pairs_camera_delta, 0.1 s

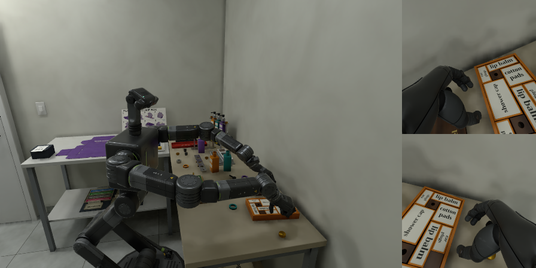R 355 351 996, -2 79 61, 100 5 -3, 50, tips 15 14 125, 24 79 125, 6 79 125, -10 40 66, -22 39 60. L 346 293 1171, 4 100 0, -98 4 -19, 50, tips 15 -14 124, 23 -79 126, 6 -79 125, -10 -40 66, -21 -39 60. Base. Camera 719, 0 -95 -32

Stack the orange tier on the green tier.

R: position x=+2 y=+0 z=+1 rotation rx=-0.2 ry=+0.5 rz=+0.1 grip=+1 thumb thumb_x=+0 thumb_y=+0 thumb_z=+0 index index_x=+0 index_y=+0 index_z=+0 middle middle_x=+0 middle_y=+0 middle_z=+0 ring ring_x=+0 ring_y=+0 ring_z=+0 little little_x=+0 little_y=+0 little_z=+0 | L: position x=+0 y=+0 z=+0 rotation rx=-0.1 ry=-0.1 rz=-0.1 grip=-1 thumb thumb_x=+0 thumb_y=+0 thumb_z=+0 index index_x=+0 index_y=+0 index_z=+0 middle middle_x=+0 middle_y=+0 middle_z=+0 ring ring_x=+0 ring_y=+0 ring_z=-1 little little_x=+0 little_y=+0 little_z=+0 | base forward=+0 left=+0 turn_left=+0.0
